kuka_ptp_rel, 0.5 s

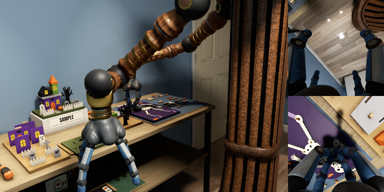R joints 44 64 -101 89 64 -80 69, 684 -199 56, -1 1 -100, 95 -32 -1, 7, tips 0 -13 178, 14 2 178, 2 14 178, -13 -3 178. L joints -2 51 105 127 -50 -102 -35, 217 619 127, 0 0 -100, 0 -100 0, 195, tips 0 110 179, 110 0 179, 0 -110 179, -110 0 179. Torso joints 480. Base. Camera -286 1164 559, 52 -81 -26, -85 -53 -4

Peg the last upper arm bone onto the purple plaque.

R: PTP_REL {A1 -0.29, A2 -0.25, A3 -0.96, A4 -1.05, A5 -0.13, A6 1.31, A7 -0.19}
R: GRIP(0.0)
L: PTP_REL {A1 -0.02, A2 -0.02, A3 0.07, A4 -0.04, A5 0.06, A6 0.06, A7 0.02}
